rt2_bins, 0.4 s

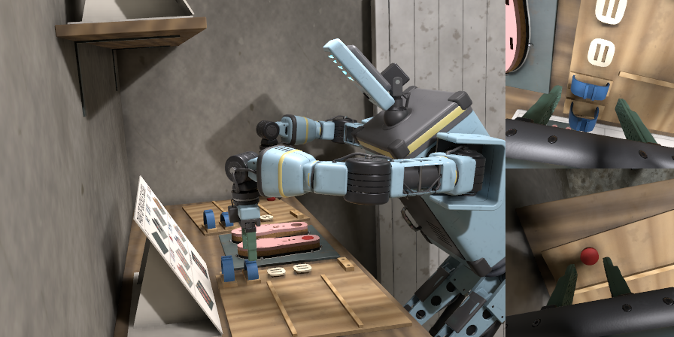R 420 -543 67, 0 0 -100, -7 100 0, 41. L 614 203 83, 0 0 -100, 0 100 0, 82. Base. Camera 793 1574 559, -14 -97 -19, -99 16 -6

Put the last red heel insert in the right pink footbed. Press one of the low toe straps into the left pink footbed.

0 128 127 116 128 128 128 161 128 128 118 128 128 128 65 128 128 128
